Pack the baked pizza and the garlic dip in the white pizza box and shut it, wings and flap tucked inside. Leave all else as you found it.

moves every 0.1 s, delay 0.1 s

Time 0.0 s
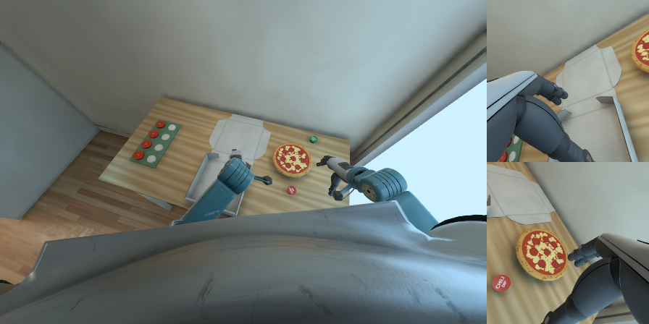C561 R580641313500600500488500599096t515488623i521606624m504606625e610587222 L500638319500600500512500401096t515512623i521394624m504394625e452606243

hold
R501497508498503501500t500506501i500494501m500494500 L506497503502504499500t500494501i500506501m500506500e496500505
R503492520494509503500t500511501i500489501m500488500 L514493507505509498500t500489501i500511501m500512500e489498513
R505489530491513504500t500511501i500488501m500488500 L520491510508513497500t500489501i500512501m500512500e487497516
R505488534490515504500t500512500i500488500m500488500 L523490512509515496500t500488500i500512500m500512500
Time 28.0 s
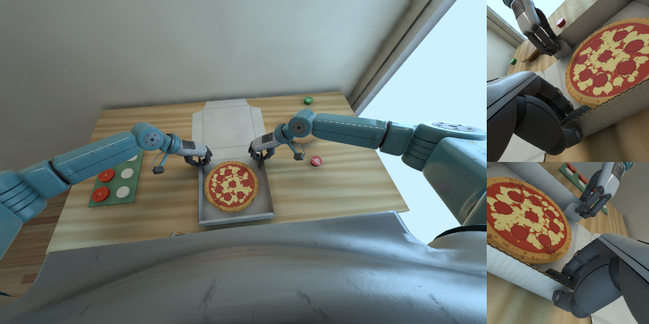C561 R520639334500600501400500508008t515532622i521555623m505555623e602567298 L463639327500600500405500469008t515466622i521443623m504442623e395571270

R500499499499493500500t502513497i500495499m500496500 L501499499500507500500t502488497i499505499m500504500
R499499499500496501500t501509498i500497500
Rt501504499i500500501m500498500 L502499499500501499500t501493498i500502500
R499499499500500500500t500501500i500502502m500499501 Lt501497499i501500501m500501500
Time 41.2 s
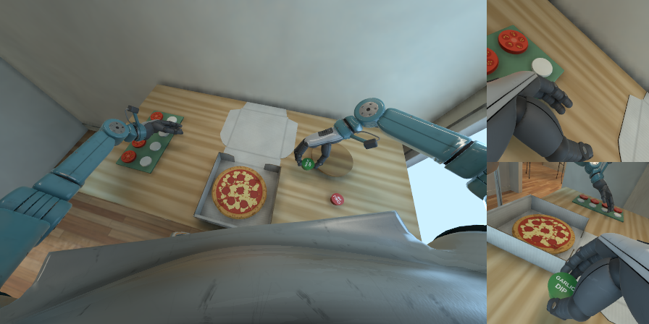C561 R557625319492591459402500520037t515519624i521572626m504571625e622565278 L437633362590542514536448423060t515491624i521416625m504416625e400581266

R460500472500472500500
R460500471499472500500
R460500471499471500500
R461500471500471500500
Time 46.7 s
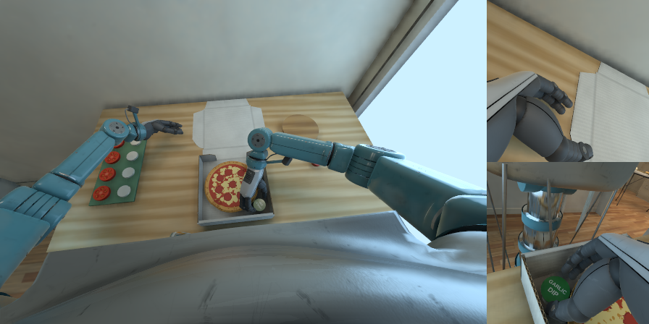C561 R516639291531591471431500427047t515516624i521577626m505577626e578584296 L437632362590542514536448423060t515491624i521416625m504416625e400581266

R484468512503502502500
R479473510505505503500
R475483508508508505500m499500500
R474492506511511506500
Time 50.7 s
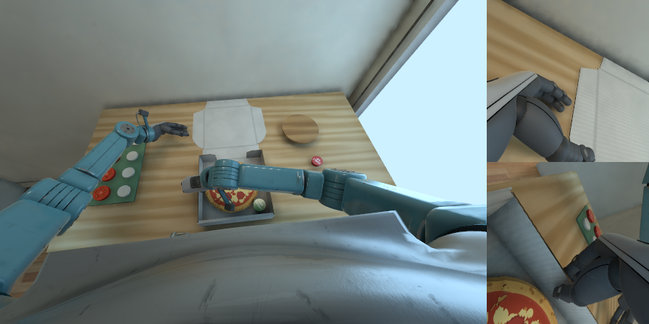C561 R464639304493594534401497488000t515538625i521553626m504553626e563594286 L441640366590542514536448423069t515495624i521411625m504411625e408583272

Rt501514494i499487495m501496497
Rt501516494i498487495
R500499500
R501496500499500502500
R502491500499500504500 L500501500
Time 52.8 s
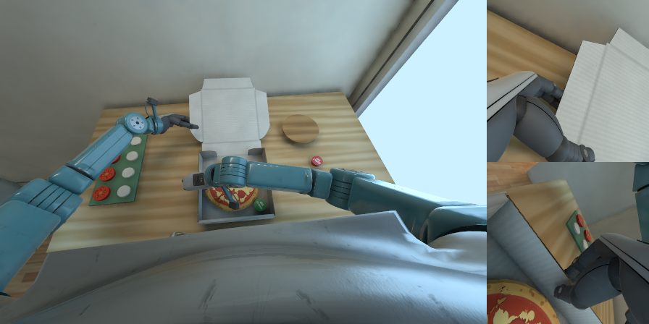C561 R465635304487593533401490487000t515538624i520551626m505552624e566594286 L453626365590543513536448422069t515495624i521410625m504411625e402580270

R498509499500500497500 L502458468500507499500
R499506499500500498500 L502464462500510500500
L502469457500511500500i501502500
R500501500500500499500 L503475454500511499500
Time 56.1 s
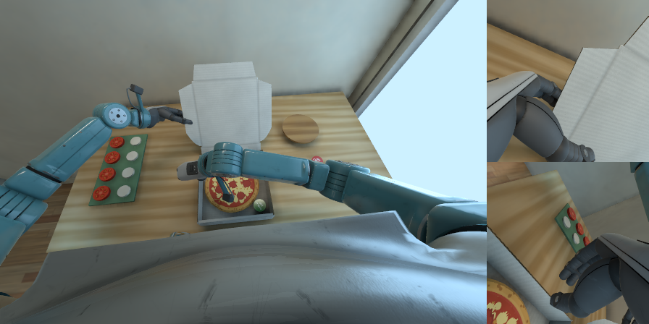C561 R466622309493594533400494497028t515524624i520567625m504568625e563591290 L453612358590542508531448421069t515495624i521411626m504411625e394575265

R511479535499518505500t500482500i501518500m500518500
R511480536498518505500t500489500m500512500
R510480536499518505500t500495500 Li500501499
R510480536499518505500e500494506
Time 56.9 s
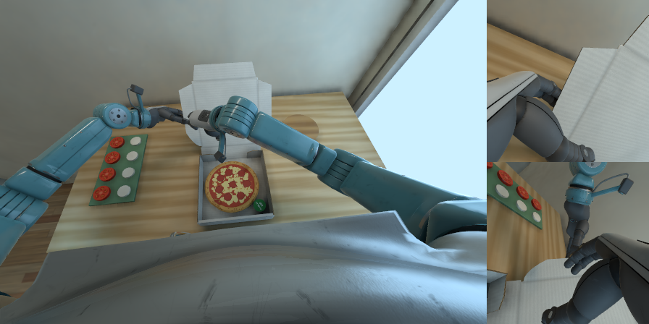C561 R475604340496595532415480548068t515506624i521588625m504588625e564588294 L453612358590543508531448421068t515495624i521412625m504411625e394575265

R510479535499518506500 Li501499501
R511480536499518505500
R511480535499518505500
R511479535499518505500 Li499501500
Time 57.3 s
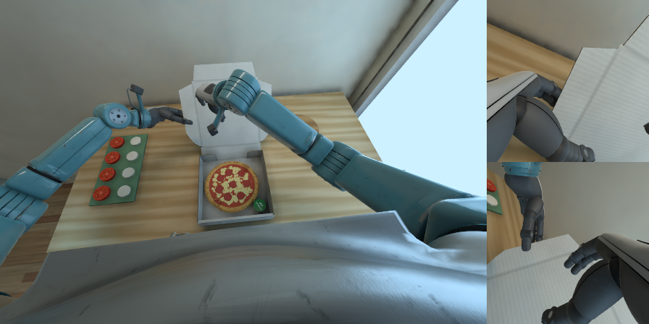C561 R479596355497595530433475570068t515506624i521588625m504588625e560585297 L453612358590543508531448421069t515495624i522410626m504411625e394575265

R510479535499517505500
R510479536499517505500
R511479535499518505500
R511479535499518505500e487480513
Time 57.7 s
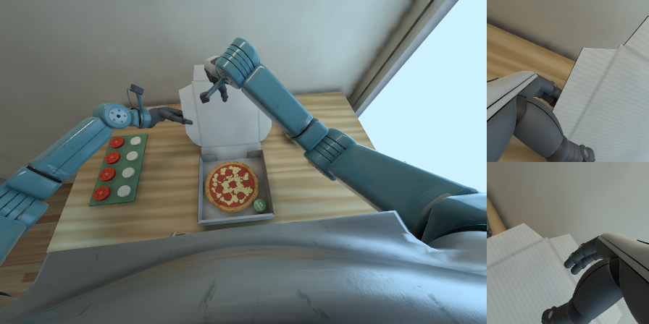C561 R484587370497596529455473585068t515506624i521588625m504588625e554579301 L453612358590543508531448421069t515495624i521411626m504411625e394575265

R510480535499518505500e492473517
R510480534499518505500e496468519
R510482531500516505500e497469517
R508485525500512504500e497473513
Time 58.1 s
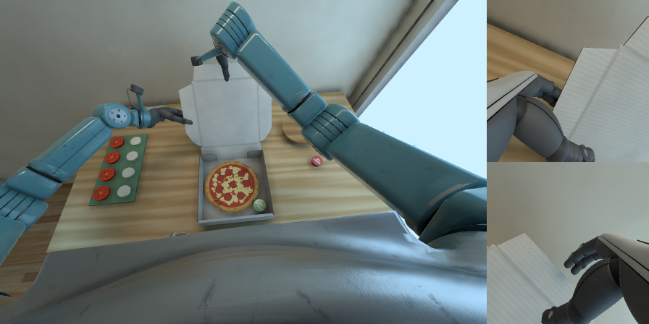C561 R488578385497596528481472594068t515506624i521588625m504588625e550568308 L453612358590543508531448421069t515495624i521411625m504411625e394575265

R504491514500507502500
hold
R500500500
Li501501500
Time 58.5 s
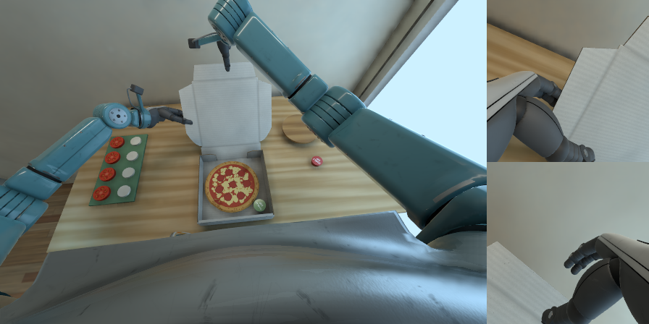C561 R490575390497596528490472596068t515506624i521588625m504588625e548561311 L453612358590542508531448421069t515495624i521411625m504411625e394575265

R501501500t500504500i500497500m500497500
R500508501t500509500i500491500m500492500
R500517503t500513500i500488500m500488500
R499525506t500512500i500488500m500488500
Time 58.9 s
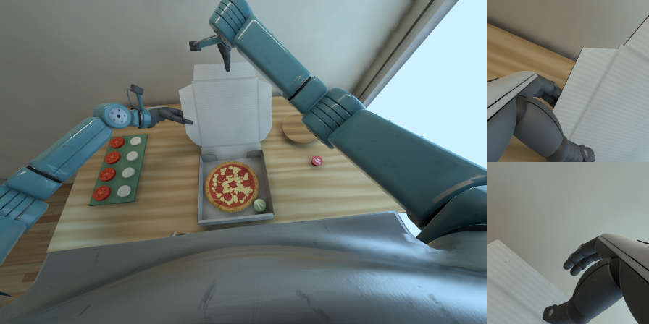C561 R490577391497596528490472595057t515511624i521582625m504583626e549561311 L453612358590542508531448421069t515495624i522412625m504411625e394575265

R499529508t500510500i500488500m500488500
R499526506t500509500i500488500m500487500e502504499
R500519503502500500500t500510500i500488500m500487500e507502501 Li499500500
R501509499509500501500t500510500i500489500m500492500e513510497
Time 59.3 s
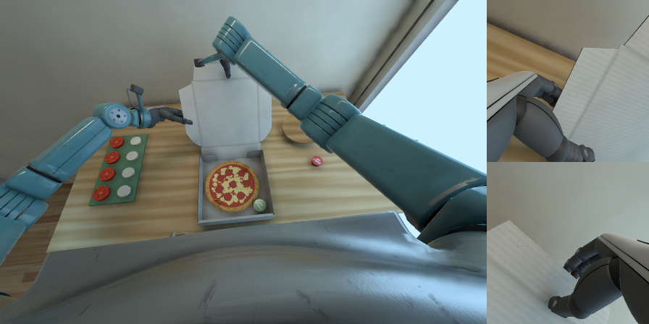C561 R490588393497596528490472595028t515524625i521567625m504567626e548564310 L453612358590542508531448421069t515495624i522412625m504411625e394575265

R501502494516500502500t500498500i500499500m500494500
R501501491520500502500t500503499i500496499m500499499
R502501491521500502500t501511497i500491497m500498498 L499500500501500500500
R501502490521500502500t502519494i499486495m500496497 L488500499505501502500
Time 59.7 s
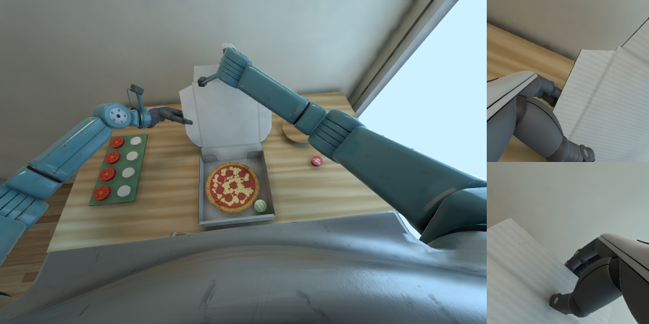C561 R490589392495587550491450586022t515526625i521566626m504560625e554571307 L453612358590542508531448421069t515495624i521411625m504411625e394575265

R501503490521500502500t502519494i499485495 L477499498509503505500
R501504490521500502500t502517495i499485496m500495499 L473498497515505509500
R501504491521500502500t501511497m500495499e508516488 L476497499520506512500
R501505492521500502500m500494498 L485496501524507515500
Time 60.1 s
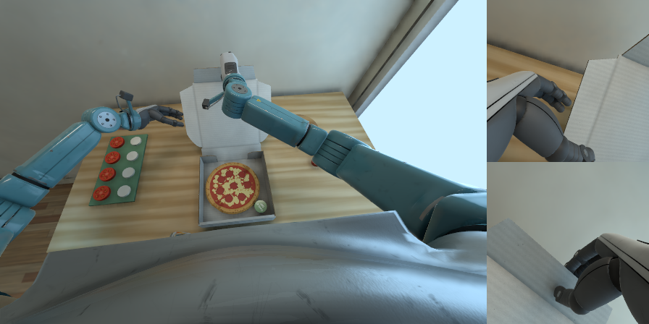C561 R490589389493568573494427568005t516538622i521559624m504557624e559580301 L444612357586549511531465412069t515495624i521411625m504411625e391574261

R501506492521500502500t500508498i500489497m500494498 L494495502527509516500
R501507492521500502500t500510497m500494497 L498495502528509516500
R501507493521500502500m500494498 L498495502527509516500
R501506494520500502500t501511496i499491497m500494497 L498495502526508516500
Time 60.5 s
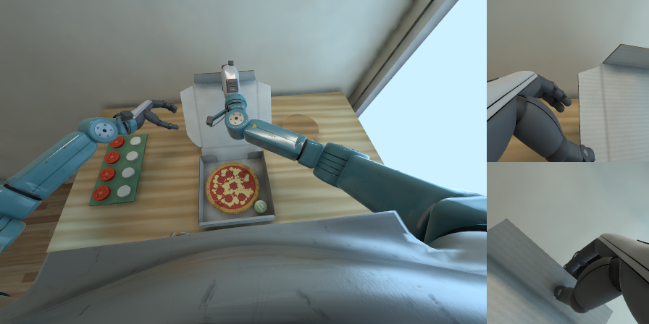C561 R490590386491543590496410543002t516538622i521555624m504555624e560585297 L441610358575562523522509403069t515495624i521411625m504411625e388575256

R500506495519500502500t500510497i499492498m500494498 L498496502525508515500
R500506495519500502500t500508498i499494498m501495498 L499497503525508514500e516524490
R500506496519500501500t500507498i500495498m501496498 L500497503525508515500e532540487
R500504497515500501500t500504499i500497499m500499499 L500499502526509516500
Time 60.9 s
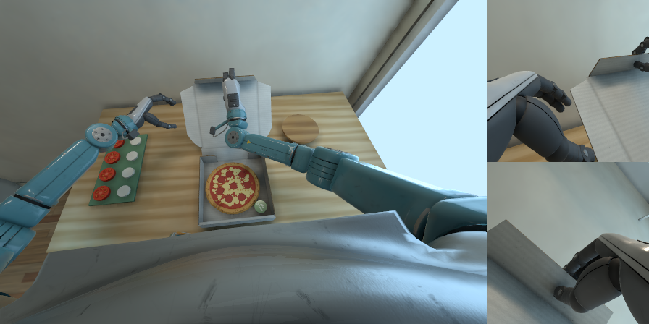C561 R491591385490516598499401516002t515537623i521555624m504554624e555586296 L440608360564566539505547412069t515495624i521412625m504411625e390579252

R500500498508500501500t500502500i500499500 L501499503528509517500
Rt499501500i500499500 L504499504529509517500
Rt499500500i500499500 L507500505528509517500
Rt499500500m500499500 L507500506528509517500
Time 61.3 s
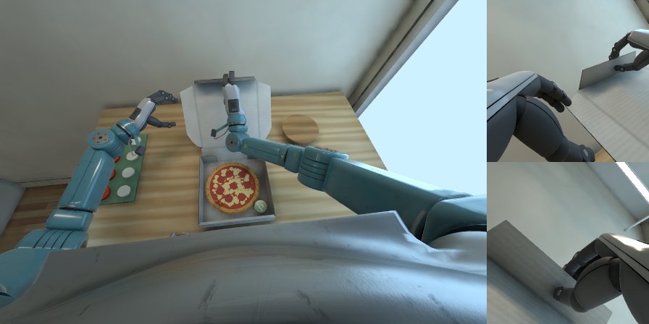C561 R490591384489506599500400506005t515536623i521557625m504555624e549584295 L440608362555561557480576438069t515495624i521412625m504411625e407594250

Rt499499500i500499500 L507500506529508517500
Rt499499500 L507501506529508517500
Rt499499500i500499499m500500499 L507501506528509518500
Rt500499500 L506500507527509518500
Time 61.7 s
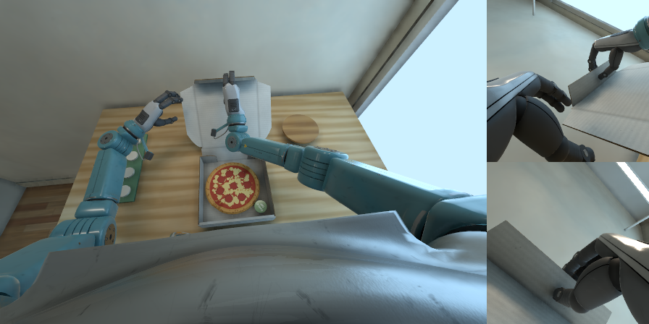C561 R491591384490506599500400506007t515534624i521558626m504555625e549584295 L443607365550546573454586477069t515495624i521412625m504411625e419597257

R500501500m501499499 L506501506527508517500
Rt500503499i500497499m501497498 L505501505524507514500
Rt501507498i500494498m500496498 L504500504518506511500
Rt501512496i499491497m500494497 L502500503511504507500
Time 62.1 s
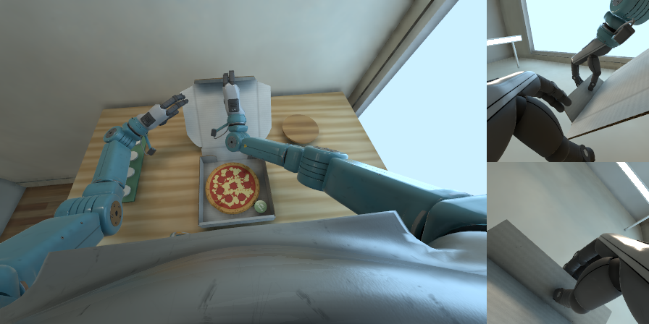C561 R491591384490506599500400506007t515535623i521558625m504555624e549584295 L446607368550528582435575514069t515495624i521412625m504411625e422592268

Rt501512496i499491497
hold
Rt501510497i500494498 L500500500500500501500
hold
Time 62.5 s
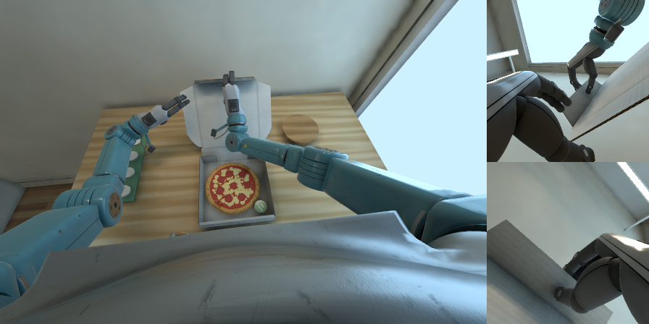C561 R491592384490506599500400506003t515536623i521555624m504554624e549584295 L446607369551525582432571521069t515495624i521412625m504411625e421589272

Rt501509498i500495499
R500499500t501504499i500498499m500498499 L502503502498500500500
R500498500t500500499i500499500m500499500 L507508506496499500500
R500497500t500499500i500501500m500501500 L513509508496499499500
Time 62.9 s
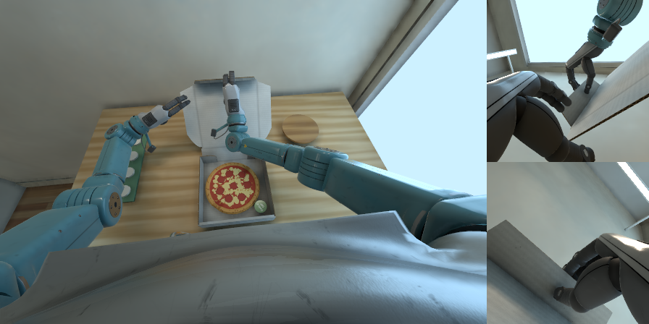C561 R491591384490506599500400506004t515536623i521556624m504554624e549584295 L447608369551527582432571519069t515495624i521412625m504411625e422589273

R500496500t500499500i500501500m500502500 L518507507497500499500
R500496500t500498500i500501499m500503499 L519504503498500500500
R501497500i500501499m500503499 L516499500
R501492496t500490500i499509500m500512500 L511497498
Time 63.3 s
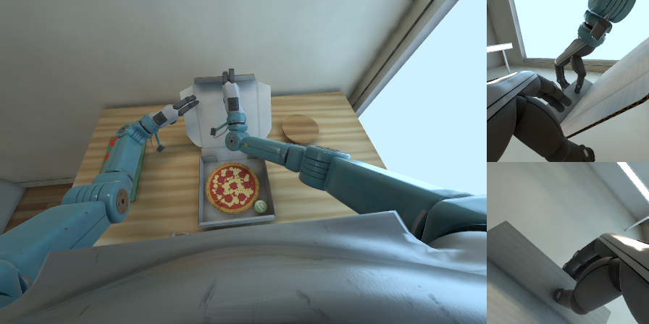C561 R490590384490506599500400506010t514533623i521559625m504557624e550584296 L454610371551530581432572516069t515495624i521412625m504411625e425589275

R501483487t501481501i499518500m500518501 L505498499
R505480482500498497500t501474500i499525499m500523500
R512484481499495493500t501479501i499528498m500519501
R518492485498492489500t500487500i500517499m500514500e552497502
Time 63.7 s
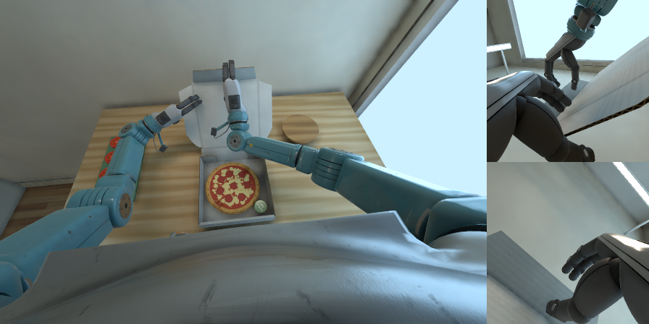C561 R492583379488507599496400507052t515512624i520581624m504579624e558586296 L456610371551530581432572516069t515495624i521412625m504411625e427591273

R520501491498489486500t500496500i501505501m500507501
R520507495498488485500i501497502
R520510496497488484500
R521509497497488484500
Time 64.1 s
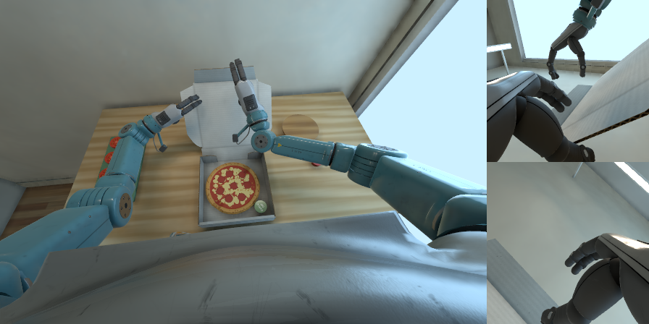C561 R500585375475514596475404508070t515505624i521590625m504589625e580583296 L456609371551530581432572516069t515495624i521412625m504411625e427591273

R521508498497488485500i500499500
R521509497497488485500
R520509497497489484500
R520509497497489484500
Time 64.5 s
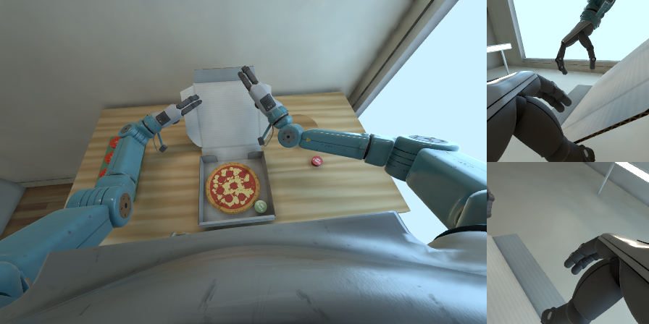C561 R509589373464526590452413506069t515505624i521589625m504589625e596575296 L456609371551530581432572516069t515495624i521412625m504411625e427591273

R520509497497488485500
R521508498497488485500
R520508498497488485500
R521512499497489485500
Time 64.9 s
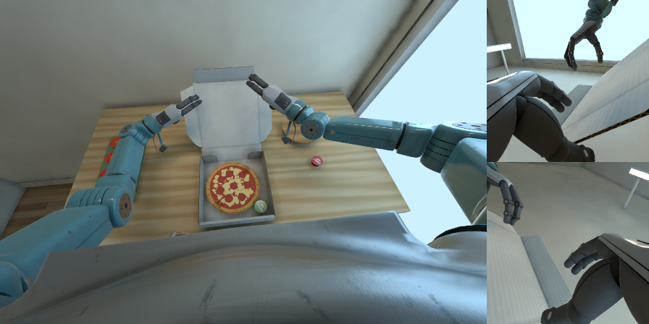C561 R517593372457538581432426499069t515505624i521589625m504589625e608564296 L456609371551530581432572516069t515495624i521412625m504411625e427591273

R523519501497490485500 Lt499500500
R523523504498492489500
R518525506
R511519505499499499500
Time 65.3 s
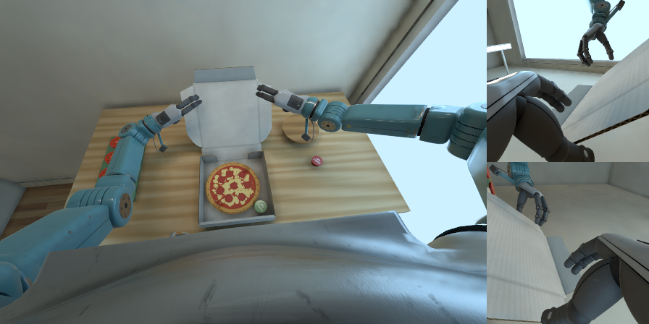C561 R526602372454549574421440491069t515505624i521589625m504589625e611554298 L456609371551530581432572516069t515495624i521412625m504411625e427591273

R504509503
R501502501
Lt501499500
hold
Re499496502
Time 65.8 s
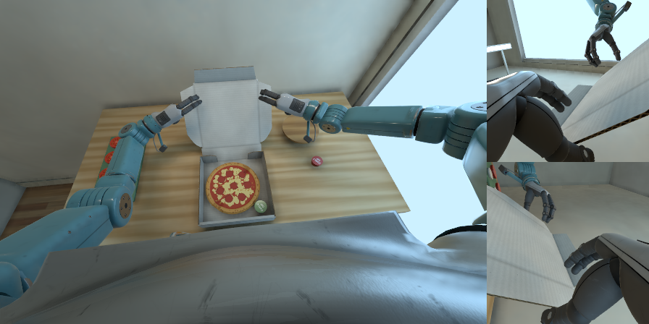C561 R528606373454550574421440491069t515505624i521589625m504589625e610555299 L456610371551530581432572516069t515495624i521412625m504411625e427591273

hold
Re497492505
R499503502 L501501500498499501500e496502495
R497507509e487497511 L501501501496496504500
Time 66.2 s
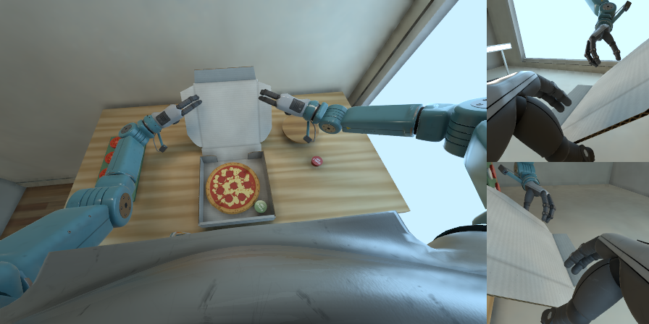C561 R528606373454550574421440491069t515505624i521589625m504589625e609553300 L456610371551530581432572516068t515495624i521412625m504411625e427591273

R494512513 L500502502493492507500
R491511514 L500501503492491508500
R488511511 L500501503493491508500t500501500
R485506506 L501500503494492507500
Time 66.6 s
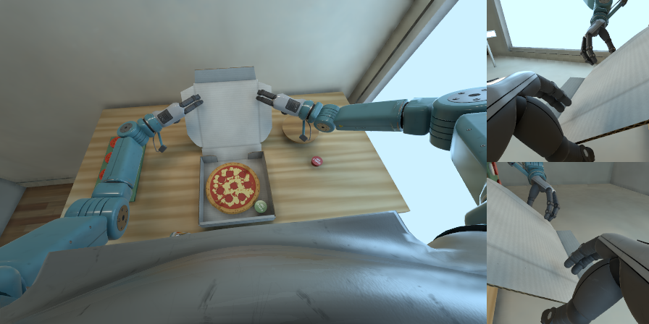C561 R526610378454549574421440491069t515505624i521589625m504589625e602554304 L456611372540541582425567503068t515495624i521412625m504411625e424594267

R484501502499502498500 L502500502494493507500
R489498500497505495500 L503499500493492507500
R494497499496508492500 L505497499493492508500t500499500
R496496498495509491500 L505496498493492508500
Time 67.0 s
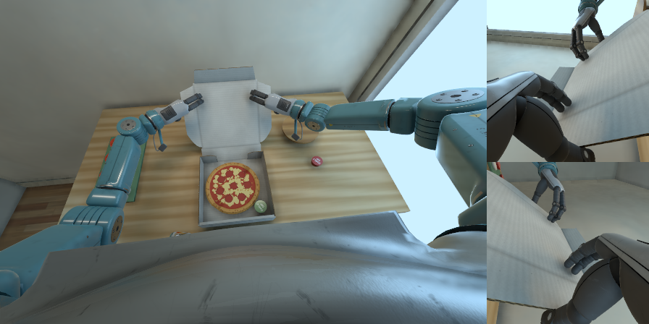C561 R520611380459553574418442495070t515503624i521589625m504589625e599555306 L456611373525553581419558487071t515497624i521412625m504411625e421596262

R495495496494509491500t500503501 L506495497493491508500
R493494495495507492500t501503501e506502496 L507495497493492507500t502495501
R492495494495505493500t502505501m500501500e499489505 L507495497494494505500t503494501e495498501
R491496496495505494500e493477513 L507497498495494505500t503492501e502500502
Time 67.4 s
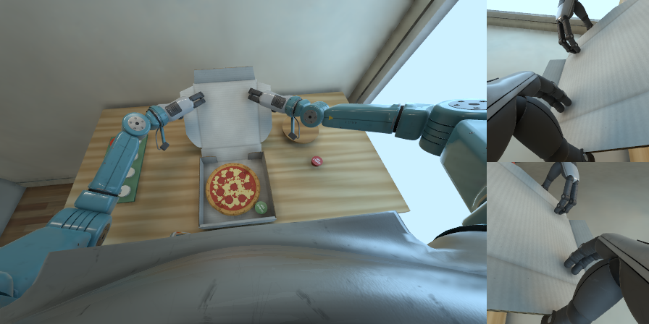C561 R520610379475562574412453510074t513500624i521589625m504588625e604557303 L457610372509563577415546472073t513500624i521412625m504412625e416594261

R490495496495507493500i500498500m500499500 L510496499494493506500t503492501i500501500m500501500e511503503
R486494494494509491500t503514501i500494500m500496500 L516495498492492507500t503487501i500505500m500503500
R482493494494509490500t504521501i500490500m500494499 L520494498492491508500t504482501i501508500m500505499
R478494494495507492500t505524501i500490500m500494499 L524494499494492506500t505480501
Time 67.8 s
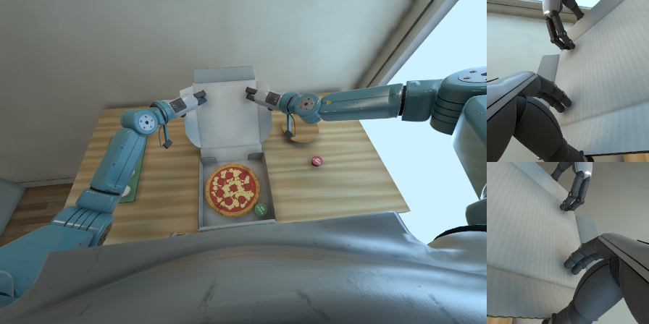C561 R518608377489569572409464521074t511498623i521587625m504587625e599544309 L458608371496569572415535461074t511502623i520414625m504412625e418595261

R478495495497506495500t504504501i500506500m500504500 L523494501496494503500t504495501i500495500m500497500e522502509
R478496496t504498500 L522496502t504500501i500492500e511497510
R481497498499501499500t504495500 L519498502499499501500t504502500e505496509
R489498499t505501500 L512499501e503498506
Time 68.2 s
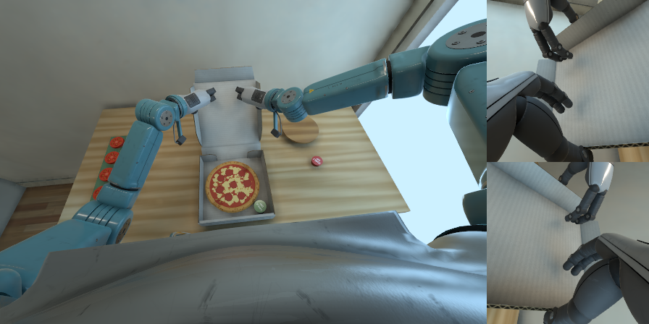C561 R510606375500573569408472529068t512504624i521586626m504587625e588535315 L467606371486573567416528453069t513497624i521414626m504413625e426596265

R495499499t506505501 Le502499503
Lt505492501
Rt507508501 Lt505491501
R499499496500498500500t507510501 L502500497499502500500t506490501
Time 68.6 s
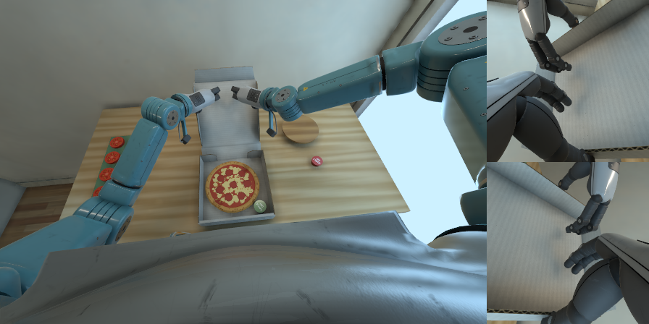C561 R507606375500573568408473529075t513499624i521589625m504589625e585534316 L469606371485572567416527452074t513501624i521411625m504411625e426595266

R501494486501493499500t507511501 L501495486500507501500t506489501
R503489475503487498500t507512501 L500489475502513502500t506488501
R504487468504483498500 L501487468502517503500t505488500
R504488465503482497500t505511500 L503489466502519504500t504488500
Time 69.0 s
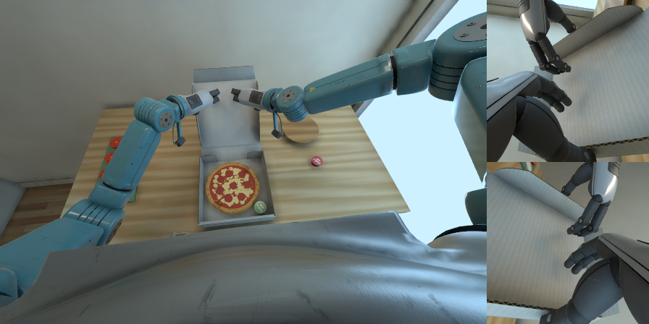C561 R508603370495572570405475519073t515501624i521589625m504589625e590533314 L469603366490571570412526461072t516499624i521411625m504411625e420594264

R503489465503482497500t505511500 L504491465502519504500
R503491464503481497500 L504492464502519504500t503490500
R504494462503481497500t504511500 L504494463502519504500
R505497462504481497500 L503497462502519504500
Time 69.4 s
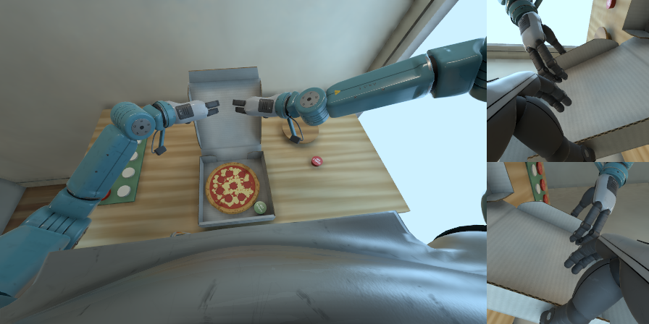C561 R510599356480569570402479492071t516503624i521589625m504589625e601530309 L470598351505568573403521487069t516496624i521411625m504411625e405589259

R505500462503481497500 L502500462502520503500e477489485
R505502463503481497500t503511500 L502503462502520503500t502490501
R506504463503480497500t503510501 L501505463502520504500
R507506463503480497500 L501507464502520504500
